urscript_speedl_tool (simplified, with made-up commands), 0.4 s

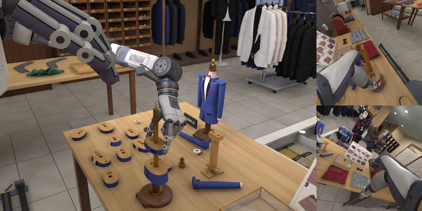R -105 92 238, 31 94 12, 88 -34 33, 96, tips 15 -12 123, 21 106 124, 4 106 125, -13 107 122, -28 104 102. L -3 413 679, -37 90 -21, -50 0 87, 53, tips 15 0 125, 15 -90 125, 7 -45 63, -10 -43 56, -22 -41 51. Camera 1458, 0 40 92, 100 0 0

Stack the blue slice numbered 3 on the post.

right: speedl(in_tool([0.000, 0.000, 0.000, 0.00, 0.00, 0.00]), a=5)
right: rq_move(0)
right: set_thumb([0.000, 0.000, 0.000])
right: set_index([0.000, 0.000, 0.000])
right: set_middle([0.000, 0.000, 0.000])
right: set_ring([0.000, 0.000, 0.000])
right: set_little([0.000, 0.000, 0.000])
left: speedl(in_tool([-0.053, 0.001, 0.112, 0.00, 0.00, 0.00]), a=5)
left: rq_move(154)
left: set_thumb([0.000, 0.000, 0.000])
left: set_index([0.000, 0.000, 0.000])
left: set_middle([0.000, 0.000, 0.000])
left: set_ring([0.000, 0.000, 0.000])
left: set_little([0.000, 0.000, 0.000])
